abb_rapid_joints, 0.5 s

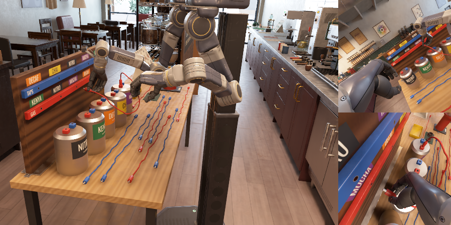R joints -1 25 -5 85 -17 -99 119, 541 -223 264, 45 28 -85, -25 -87 -42, 11, tips 15 31 126, 21 58 127, 3 56 126, -13 51 122, -28 50 109. L joints -4 -27 65 129 90 -91 -58, 285 269 395, 37 -30 -88, -78 41 -47, 26, tips 15 -26 125, 21 -67 125, 4 -68 125, -12 -68 121, -28 -70 109. Torso joints 826. Base. Camera 327 1263 734, -13 -92 -37, -99 12 4
T_ROB_R: MoveAbsJ [-1.4,24.8,-4.9,84.7,-16.9,-98.5,118.7], vmax, fine, tool0;
T_ROB_R: g_MoveTo 11.0;
T_ROB_R: Set_thumb [15.1,31.0,125.5];
T_ROB_R: Set_index [20.6,57.9,127.1];
T_ROB_R: Set_middle [3.2,56.0,126.0];
T_ROB_R: Set_ring [-13.1,51.4,121.9];
T_ROB_R: Set_little [-27.5,50.0,109.4];
T_ROB_L: MoveAbsJ [-4.3,-27.1,65.3,128.7,90.4,-90.6,-58.5], vmax, fine, tool0;
T_ROB_L: g_MoveTo 26.4;
T_ROB_L: Set_thumb [15.3,-26.3,124.7];
T_ROB_L: Set_index [20.9,-67.4,125.2];
T_ROB_L: Set_middle [3.6,-67.9,125.4];
T_ROB_L: Set_ring [-12.3,-68.2,121.5];
T_ROB_L: Set_little [-27.5,-69.6,109.1];
Set_torso [825.8];
Set_base [0.0,0.0,0.0];

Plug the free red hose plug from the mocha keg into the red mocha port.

T_ROB_R: MoveAbsJ [1.6,36.4,-3.3,72.3,-12.2,-104.4,107.2], vmax, fine, tool0;
T_ROB_R: g_MoveTo 0.1;
T_ROB_R: Set_thumb [17.8,58.0,116.2];
T_ROB_R: Set_index [19.7,40.7,120.8];
T_ROB_R: Set_middle [4.6,49.4,122.7];
T_ROB_R: Set_ring [-11.7,47.5,120.0];
T_ROB_R: Set_little [-27.5,49.9,109.4];
T_ROB_L: MoveAbsJ [-4.2,-27.1,65.3,128.7,90.4,-90.6,-58.5], vmax, fine, tool0;
T_ROB_L: g_MoveTo 26.7;
T_ROB_L: Set_thumb [14.9,-25.4,124.9];
T_ROB_L: Set_index [20.9,-67.8,125.2];
T_ROB_L: Set_middle [4.0,-68.0,124.5];
T_ROB_L: Set_ring [-12.5,-68.5,121.1];
T_ROB_L: Set_little [-27.1,-70.3,108.7];
Set_base [0.2,0.0,0.0];
